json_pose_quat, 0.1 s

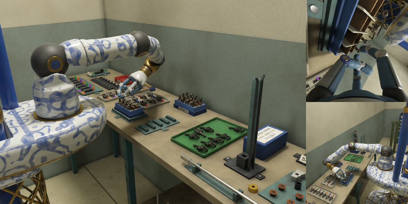R 424 226 73, -81 3 -59, -59 3 81, 24, tips 0 28 101, 14 8 147, -14 8 147. Base. Camera -178 -898 539, 53 77 -37, 81 -58 -4
{"arm": {"position": [0.424, 0.226, 0.073], "rotation": [0.316, 0.618, -0.643, -0.323], "gripper": 0.024, "thumb": [0.000, 0.028, 0.101], "index": [0.014, 0.008, 0.147], "middle": [-0.014, 0.008, 0.147]}, "base": [0.000, 0.000, 0.000]}

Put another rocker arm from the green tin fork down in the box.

{"arm": {"position": [0.432, 0.218, 0.094], "rotation": [0.277, 0.628, -0.675, -0.269], "thumb": [0.000, 0.029, 0.102]}}
